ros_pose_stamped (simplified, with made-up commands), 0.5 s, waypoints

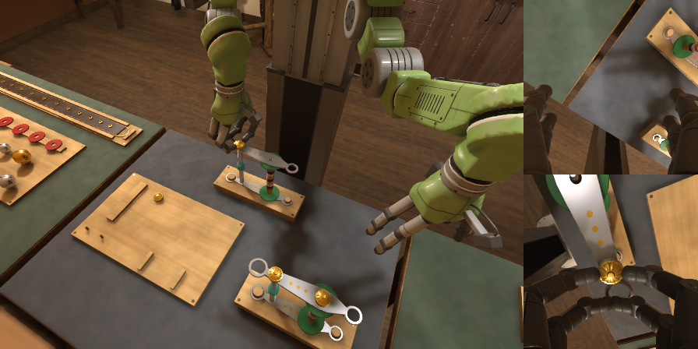R 328 -34 1030, 0 0 -100, 95 -32 0, 20, tips 18 -17 131, 18 18 131, -18 6 131, -18 -6 131. L 421 395 1081, 0 0 -100, 59 -81 0, 126, tips 18 74 147, 18 -74 147, -18 -74 147, -18 74 147. Base. Camera 768 258 1540, -57 -28 -77, -45 89 1
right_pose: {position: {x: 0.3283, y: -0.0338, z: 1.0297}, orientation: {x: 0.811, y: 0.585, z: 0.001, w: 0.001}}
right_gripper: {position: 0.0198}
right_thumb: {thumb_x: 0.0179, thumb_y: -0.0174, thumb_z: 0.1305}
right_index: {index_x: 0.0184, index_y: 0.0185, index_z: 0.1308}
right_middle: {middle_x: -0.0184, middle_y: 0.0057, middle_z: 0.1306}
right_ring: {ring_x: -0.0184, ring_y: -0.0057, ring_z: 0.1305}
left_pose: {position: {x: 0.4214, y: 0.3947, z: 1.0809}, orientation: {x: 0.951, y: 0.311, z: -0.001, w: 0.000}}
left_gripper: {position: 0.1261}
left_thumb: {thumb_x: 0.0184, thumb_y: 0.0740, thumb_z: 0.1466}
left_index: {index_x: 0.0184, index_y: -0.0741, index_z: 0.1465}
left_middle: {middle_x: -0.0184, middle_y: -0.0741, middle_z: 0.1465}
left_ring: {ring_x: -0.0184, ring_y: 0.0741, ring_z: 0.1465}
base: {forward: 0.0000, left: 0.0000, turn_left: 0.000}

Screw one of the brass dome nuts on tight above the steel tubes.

right_pose: {position: {x: 0.3283, y: -0.0339, z: 1.0291}, orientation: {x: 0.823, y: 0.568, z: 0.000, w: 0.001}}
right_gripper: {position: 0.0349}
right_thumb: {thumb_x: 0.0179, thumb_y: -0.0263, thumb_z: 0.1308}
right_index: {index_x: 0.0184, index_y: 0.0279, index_z: 0.1310}
right_middle: {middle_x: -0.0184, middle_y: 0.0192, middle_z: 0.1310}
right_ring: {ring_x: -0.0184, ring_y: -0.0192, ring_z: 0.1310}
left_pose: {position: {x: 0.4215, y: 0.3946, z: 1.0810}, orientation: {x: 0.951, y: 0.310, z: -0.001, w: 0.000}}
